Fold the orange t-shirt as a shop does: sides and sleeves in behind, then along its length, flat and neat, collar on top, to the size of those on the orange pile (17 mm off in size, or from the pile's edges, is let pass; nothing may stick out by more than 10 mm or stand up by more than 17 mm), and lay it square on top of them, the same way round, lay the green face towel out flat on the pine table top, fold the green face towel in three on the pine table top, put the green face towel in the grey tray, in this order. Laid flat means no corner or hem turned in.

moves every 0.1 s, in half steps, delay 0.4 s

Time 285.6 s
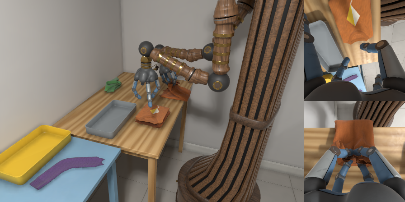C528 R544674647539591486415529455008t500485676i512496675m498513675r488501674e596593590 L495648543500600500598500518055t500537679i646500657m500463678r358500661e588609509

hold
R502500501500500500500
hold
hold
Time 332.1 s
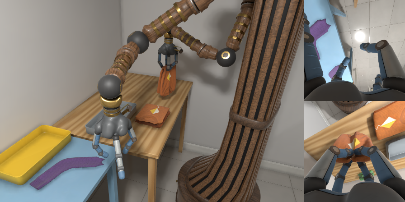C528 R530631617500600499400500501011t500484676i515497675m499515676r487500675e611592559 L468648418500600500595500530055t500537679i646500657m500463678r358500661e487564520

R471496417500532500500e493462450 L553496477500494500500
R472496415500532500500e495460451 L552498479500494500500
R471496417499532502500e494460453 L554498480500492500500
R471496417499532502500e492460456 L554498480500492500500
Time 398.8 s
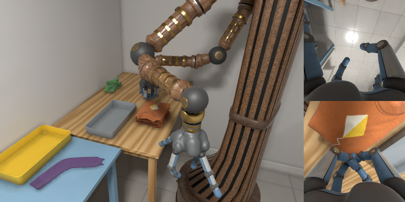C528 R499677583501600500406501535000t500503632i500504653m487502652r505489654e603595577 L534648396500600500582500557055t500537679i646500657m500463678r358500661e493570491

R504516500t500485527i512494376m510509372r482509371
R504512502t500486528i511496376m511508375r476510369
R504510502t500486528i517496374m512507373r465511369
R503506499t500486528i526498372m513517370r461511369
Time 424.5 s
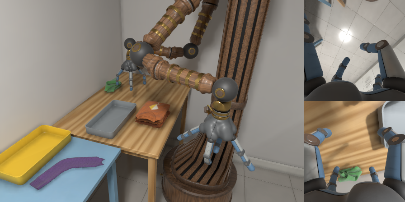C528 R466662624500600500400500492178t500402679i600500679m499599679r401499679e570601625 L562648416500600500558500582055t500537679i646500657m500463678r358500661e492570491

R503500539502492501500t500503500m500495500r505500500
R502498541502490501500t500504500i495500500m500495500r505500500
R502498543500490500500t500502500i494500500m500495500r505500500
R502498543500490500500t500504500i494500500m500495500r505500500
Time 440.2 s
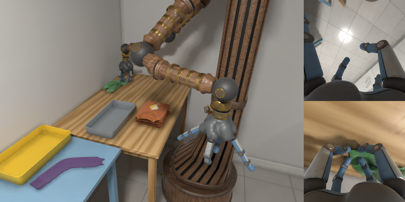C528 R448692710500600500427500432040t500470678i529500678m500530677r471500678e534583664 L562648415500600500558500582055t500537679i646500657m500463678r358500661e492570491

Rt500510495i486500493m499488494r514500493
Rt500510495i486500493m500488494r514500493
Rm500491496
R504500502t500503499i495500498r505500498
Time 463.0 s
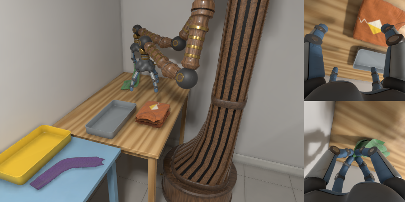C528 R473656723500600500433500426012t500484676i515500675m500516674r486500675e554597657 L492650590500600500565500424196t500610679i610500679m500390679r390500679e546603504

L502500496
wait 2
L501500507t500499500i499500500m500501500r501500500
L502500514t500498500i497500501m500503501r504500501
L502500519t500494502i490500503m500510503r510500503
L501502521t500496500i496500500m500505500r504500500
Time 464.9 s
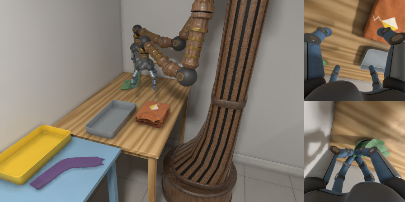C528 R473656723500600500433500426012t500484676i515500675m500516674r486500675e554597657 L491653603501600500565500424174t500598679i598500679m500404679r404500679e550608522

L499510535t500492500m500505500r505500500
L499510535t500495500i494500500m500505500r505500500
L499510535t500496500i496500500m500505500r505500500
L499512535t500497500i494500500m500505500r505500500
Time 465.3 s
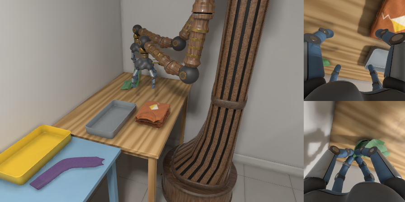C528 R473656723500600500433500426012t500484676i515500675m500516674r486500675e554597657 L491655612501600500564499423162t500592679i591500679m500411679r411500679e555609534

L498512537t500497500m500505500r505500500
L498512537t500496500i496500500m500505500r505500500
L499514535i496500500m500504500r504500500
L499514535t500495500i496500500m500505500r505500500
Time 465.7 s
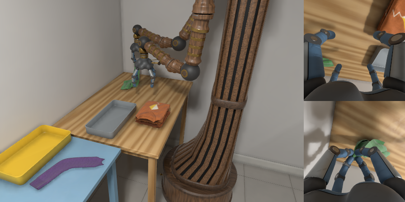C528 R473656723500600500433500426012t500484676i515500675m500516674r486500675e554597657 L490658621501600500564499423150t500586679i586500679m500417679r417500679e558609545

L499514535t500497500i496500500m500505500r504500500
L497514534t500495500i493500500m500505500r505500500
L495514533t500492500i496500500m500504500r504500500
L497514534500500500500t500495500i494500500m500505500r505500500e508486553
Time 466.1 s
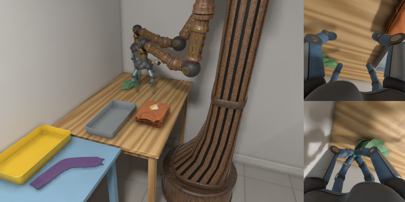C528 R473656724500600500433500426012t500484676i515500675m500516674r486500675e554597657 L489661628501600499564499423141t500582679i582500679m500422679r422500679e561608556

L498516532498500499500t500496500i495500500m500505500r505500500
L498518532498500499500t500496500m500505500r505500500
L496518531498500499500t500495500i495500500m500505500r505500500
L497518530498500499500t500495500i495500500m500505500r505500500
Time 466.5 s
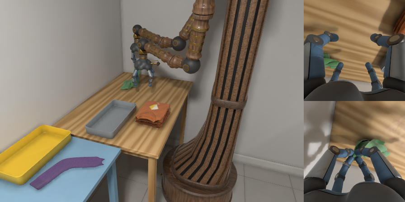C528 R473656724500600500433500426012t500484676i515500675m500516674r486500675e554597657 L488665637500600499564499423128t500575679i575500679m500428679r427500679e562606565

L497518530498500499500t500495500i495500500m500505500r505500500
L496520527t500495500i495500500m500505500r505500500
L496520527498500499500t500495500i495500500m500505500r505500500
L499520526t500495500i495500500m500505500r505500500
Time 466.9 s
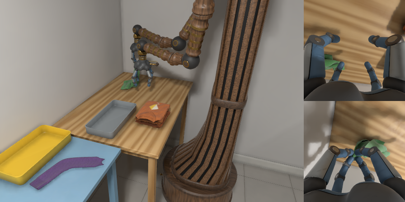C528 R473656724500600500433500426012t500484676i515500675m500516674r486500675e554597657 L487668644502600498564497423118t500570679i571500679m500432679r432500679e563602576

L497518525500500500500t500495500i495500500m500505500r505500500
L498518523500500500500t500495500i495500500m500505500r505500500
L497520521498500499500t500495500i494500500m500505500r505500500
L497520521498500499500t500495500i494500500m500505500r505500500
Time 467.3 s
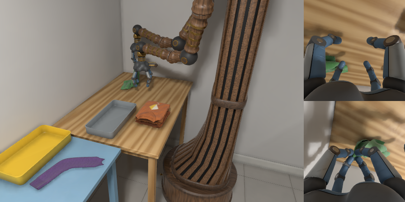C528 R473656724500600500433500426012t500484676i515500675m500516674r486500675e554597657 L486674652504600496564494423105t500563679i564500679m500439679r439500679e561598584

L497518521t500495500i494500500m500505500r505500500
L498516519500500500500t500495500i494500500m500505500r505500500
L498516517t500495500i494500500m500505500r505500500
L499514515498500499500t500495500i494500500m500505500r505500500
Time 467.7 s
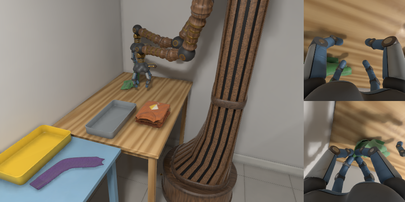C528 R473656724500600500433500426012t500484676i515500675m500516674r486500675e554597657 L485678657504600494564493423094t500557679i559500679m500444679r444500679e558595591

L498512513t500495500i494500500m500504500r505500500
L498510513t500497499i495500499m500504499r504500499
L497512510501500498500t500498500i497500500m500502500r502500500
L498508508t500497499i495500498m500504499r504500499
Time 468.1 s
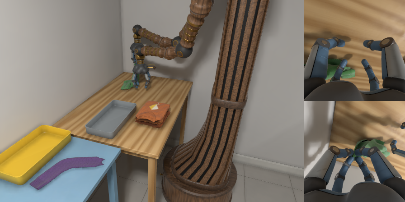C528 R473656724500600500433500426012t500484676i515500675m500516674r486500675e554597657 L484683662505600493564491423082t500551679i552500679m500450679r450500679e554591596

L501504503500500500500t500493498i490500497m500509497r509500497
L503500499t500499500i497500500m500502500r502500500
Lt500502501i503500501m500497501r497500501
Lm500495502r495500502
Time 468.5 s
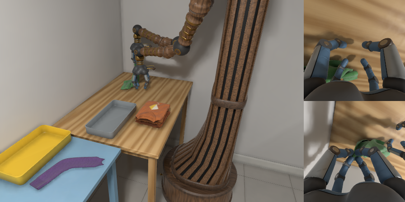C528 R473656724500600500433500426012t500484676i515500675m500516674r486500675e554597657 L483687666507599492564490424071t500545678i545500679m500455678r455500678e550588600

Li504500501
hold
L498498499
L496500503
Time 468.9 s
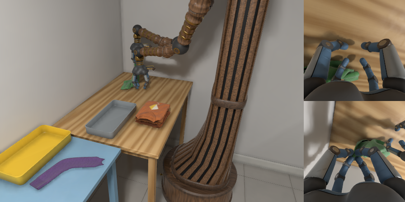C528 R473656724500600500433500426012t500484676i515500675m500516674r486500675e554597657 L483687667507599492564489424065t500543678i540500678m500459678r459500678e550588601

L496500505
L493500505
L491498505
L494498504
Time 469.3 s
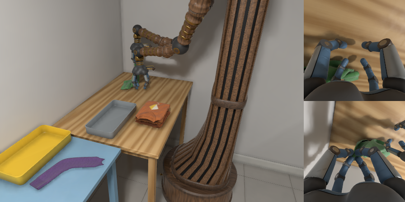C528 R473656724500600500433500426012t500484676i515500675m500516674r486500675e554597657 L483687667507599492564490424069t500544679i544500679m500456679r456500679e549587601

L494500504
L493500505
L493500505
L495500506
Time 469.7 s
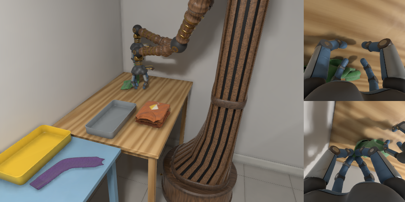C528 R473656724500600500433500426012t500484676i515500675m500516674r486500675e554597657 L481688669507599492564489424069t500544679i544500679m500456679r456500679e547585603

L496500505
L496498505
L493498505
L493500505
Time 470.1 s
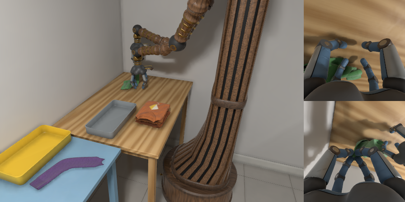C528 R473656724500600500433500426012t500484676i515500675m500516674r486500675e554597657 L479688670507599492564489424069t500544679i544500679m500456679r456500679e544583605

L494500504
L496500505
L496500503
L500504500
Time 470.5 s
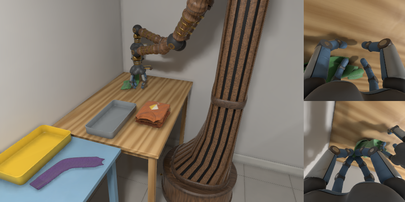C528 R473656724500600500433500426012t500484676i515500675m500516674r486500675e554597657 L477689672507599492564489424069t500544679i544500679m500456679r456500679e541581607

L502506496
L502506496
L502506496
L503506495500498500500
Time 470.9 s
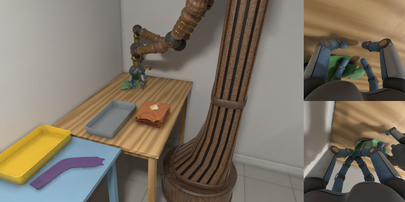C528 R473656724500600500433500426012t500484676i515500675m500516674r486500675e554597657 L476689673507599492564489424069t500544679i544500679m500456679r456500679e538579608

hold
hold
L503498495m500497502
hold
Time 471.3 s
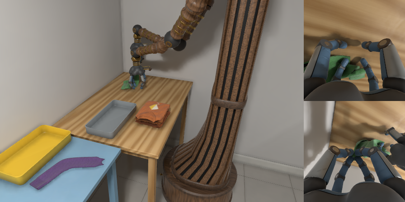C528 R473656724500600500433500426012t500484676i515500675m500516674r486500675e554597657 L476691674506600492564490424067t500544679i544500679m500457678r456500679e536578608

Lm499496502
hold
L503500495500500500500
Lm499495502
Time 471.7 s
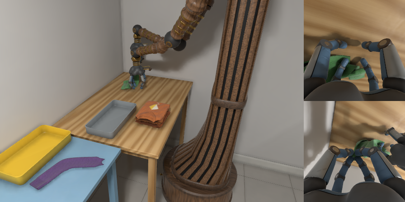C528 R473656724500600500433500426012t500484676i515500675m500516674r486500675e554597657 L476691674506600492564490424067t500544679i544500679m501458678r456500679e537579608

R502498496 L505500494
R504500495 L510500489m499495502
R508502493 L513500486
R509504491 L514500485m499497501
R509504491500502500500 L516502481
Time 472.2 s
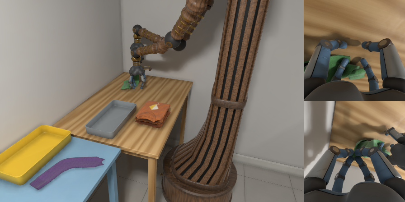C528 R473656724500600500433500426012t500484676i515500675m500516674r486500675e554597657 L476690674506600493564491424068t500544679i544500679m500457679r456500679e537579608

R509504491 L518504480
R511506490 L518504480m500501500
R512508488 L521504479m501502500
R512508488500502500500 L523504476m501503499
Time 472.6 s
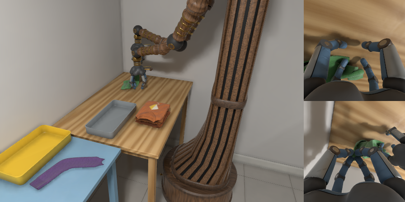C528 R474657722500600500433500426012t500484676i515500675m500516674r486500675e555598657 L478690672506600493564491424072t500544679i544500679m499452680r456500679e541582606

R512506488 L523504476
R513508486500502500500 L523502476m501502499
R513508486 L523502476m501502500
R514508489500502500500 L523502476
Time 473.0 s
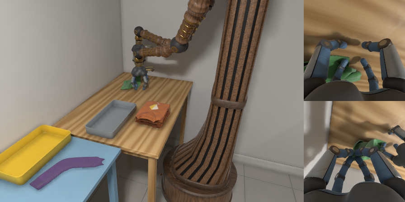C528 R477659721500600500432500427012t500484676i515500675m500516674r486500675e558599656 L481690669505600493564491424072t500544679i544500679m499453680r456500679e546586602

R514508489 L523502476
R513510486 L523500476
R513510486500502500500 L523502476
R513508486 L522502477m500500501
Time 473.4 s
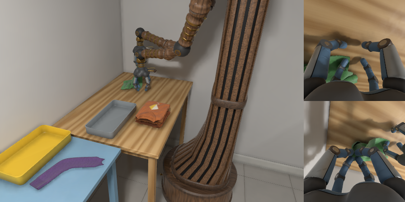C528 R479661718500600500431500428012t500484676i515500675m500516674r486500675e562601655 L486690664506600493564491424069t500544679i544500679m500456678r456500679e551590598

R513508486 L522502477
R512508488500502500500 L520502476
R512508488 L520502476
R512508488 L519502478
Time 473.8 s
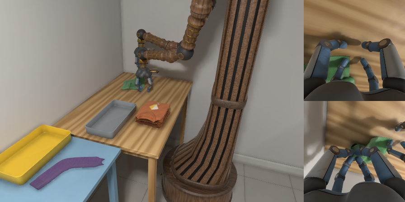C528 R482663716500600500430500429012t500484676i515500675m500516674r486500675e566602654 L490691660506600493564491424068t500544679i544500679m500456678r456500679e556594592

R512506488 L518502480e511504492
R511504490500502500500 L518502482m499500500
R509504491 L518502482
R508506493 L513502482
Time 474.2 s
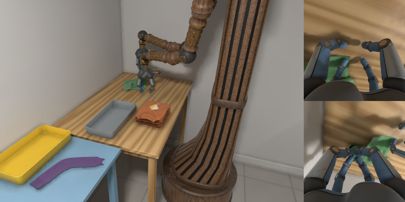C528 R484665714500600500429500430012t500484676i515500675m500516674r486500675e569604654 L494690656506600493564491424069t500544679i544500679m500456679r456500679e559598586

R508504493 L511502486m500499500
R505502494 L510502489
L506502492
R502498496
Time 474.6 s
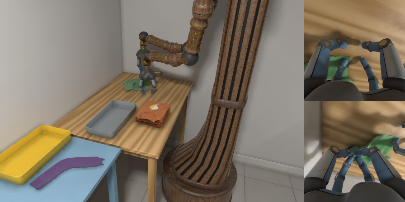C528 R487667712500600500428500430012t500484676i515500675m500516674r486500675e572605653 L497690653506600493564491424069t500544679i544500679m500456679r456500679e562600582

Lm501500501
hold
hold
hold
R500496496
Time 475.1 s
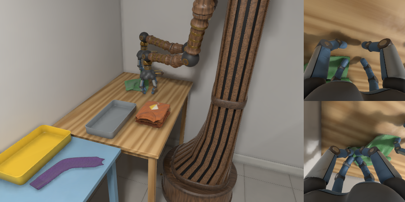C528 R488668712500600500428500430012t500484676i515500675m500516674r486500675e574605653 L499690652506600493564491424069t500544679i544500679m500455679r456500679e563601579

R499496493
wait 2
L502498496
L502492496500502500500
R501498498 L502488496500504500500
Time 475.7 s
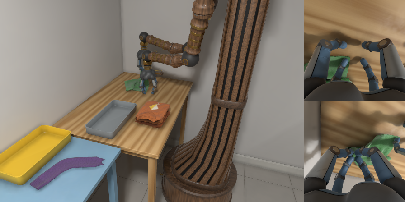C528 R487668711500600500428500430012t500484676i515500675m500516674r486500675e574605653 L499690652506600493564491424069t500544679i544500679m500456679r456500679e563601579

L501484498502504501500
L499482502
L499484502504504502500t500498500i498500500m500503499r502500500
L496488505504506502500t500497499i495500499m500506498r504500499
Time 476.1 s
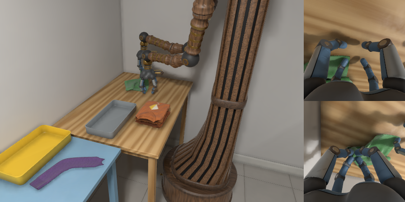C528 R487668711500600500428500430012t500484676i515500675m500516674r486500675e574605653 L499689651505600493564491423069t500544679i544500679m500455679r456500679e563601579

L490492506504508502500t500498500i498500500m500503499r502500500
L483494516504508502500t500499500i498500500m500502500r502500500
L478494523504508502500t500496499i493500498m500507498r507500498
L477492524505510504500t500496500i497500500m500503500r503500500
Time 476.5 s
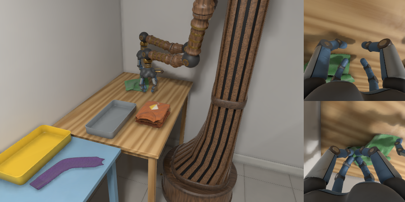C528 R487668711500600500428500430012t500484676i515500675m500516674r486500675e574605653 L498686652504600494562493422069t500544679i544500679m500456679r456500679e563601578

L479496521505510504500t500498500i497500500m500502500r502500500
L488498516504508502500t500495499i493500498m500506498r506500498
L495500506502504501500t500501501i501500501m500498501r499500501
L497506501t500497499i495500499m500504499r505500499
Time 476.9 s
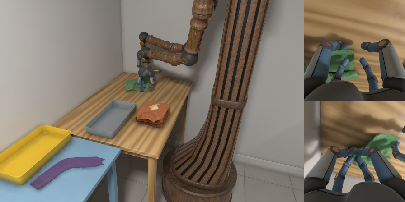C528 R487668711500600500428500430012t500484676i515500675m500516674r486500675e574605653 L494685657503600497556496417058t500540678i538500678m500462678r462500678e562600581

L500510500t500500501i503500502m500498502r498500502
L502514501t500497499i496500499m500503499r503500499
L500516500t500501501i503500501m500498501r498500501
L500516500
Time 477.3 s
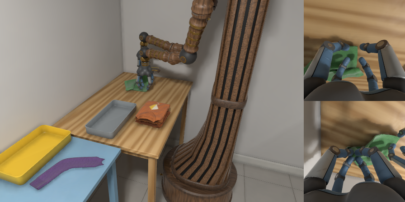C528 R487668711500600500428500430012t500484676i515500675m500516674r486500675e574605653 L491685660501600499552498415053t500537678i535500678m500464678r464500678e560598584

L503516499
L501512498
L502510496
L502506496
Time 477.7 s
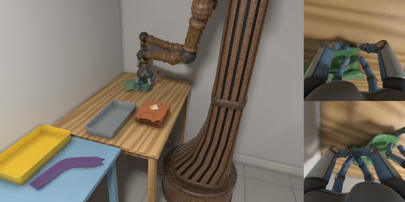C528 R487668711500600500428500430012t500484676i515500675m500516674r486500675e574605653 L491689660501600498552498415052t500536678i535500678m500465678r465500678e559598585

hold
hold
Lt500495500i495500500m500503501r504500500
hold
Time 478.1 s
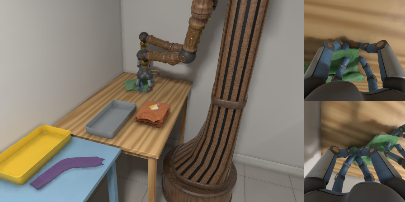C528 R487668711500600500428500430012t500484676i515500675m500516674r486500675e574605653 L491692661501600499552498415053t500537679i537500679m500464678r464500679e558597586

Li496500500m500503501
Lt500498499i496500499m500503499r504500499
Lt500494498i492500497m500508497r508500497
Lt500496500i495500500m500504500r504500500
Lm500501502
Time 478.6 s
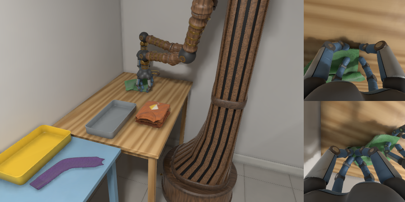C528 R487668711500600500428500430012t500484676i515500675m500516674r486500675e574605653 L491692661501600499552499415048t500533679i534500679m500466678r466500679e558598586

Lm500500502
L502502496t500499499i498500499m500500501r502500499
L502504496t500494497i491500496m500507497r509500496
Lt500490495i485500492m500513494r515500493
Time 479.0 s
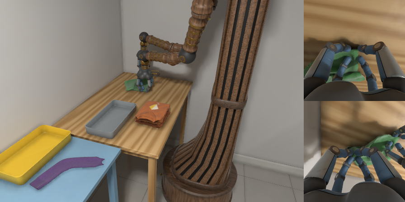C528 R487668711500600500428500430012t500484676i515500675m500516674r486500675e574605653 L491692661501600499552499415037t500528678i527500677m500472677r472500677e558598586

Lt500490496i486500493m500513494r514500494
hold
L501500498t500497499i495500498m500506498r505500498
Lt500498500i495499498
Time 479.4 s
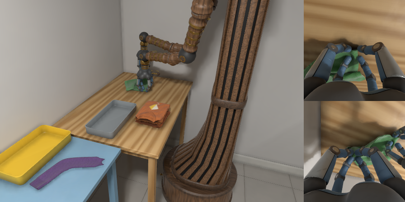C528 R487668711500600500428500430012t500484676i515500675m500516674r486500675e574605653 L491692661501600499552499415035t500527678i526500678m500472678r473500678e558598586

L501502498i494499498r505499498
Lt500497500m500506498
L502502496t500497499i494499497m500506497r506499498
Lt500497499i493498497
Lt500497499m499507497r507499498
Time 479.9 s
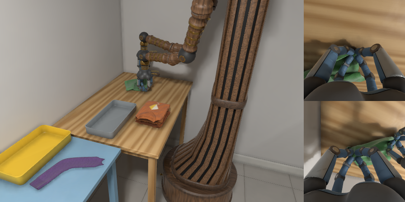C528 R487668711500600500428500430012t500484676i515500675m500516674r486500675e574605653 L491693661501600499552498415013t500516674i514501673m500483673r485501673e558597586

Li492498497
Lt500497499r506499497
Lt500496499i493499497m499508497r507498497
Lt500496498m499508496
Lt500496498i493499496r508498496
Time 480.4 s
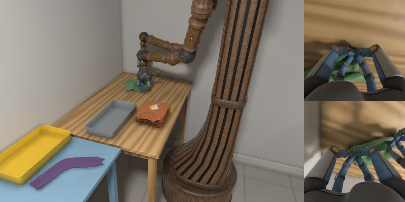C528 R487668711500600500428500430012t500484676i515500675m500516674r486500675e574605653 L491693661501600499552499415011t500515675i512501673m501484674r487502674e558597586

Lt500495498i492499496m499509496
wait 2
Lt500495497m499510495r509498496
Li491499495
hold
Lt500495497
hold
L501496498500500500500
L502492496
L502488496r509498495
L500480496
L499472497
L496470498
